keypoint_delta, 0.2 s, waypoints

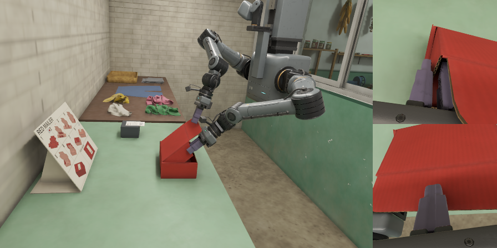R 68 403 1230, -31 93 -22, -18 17 97, 0. L 51 499 1105, -74 67 -9, -15 -4 99, 13. Base. Camera 643, 2 32 95, 100 -7 0

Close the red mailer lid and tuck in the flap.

R500500500 L508493500501500501501500501
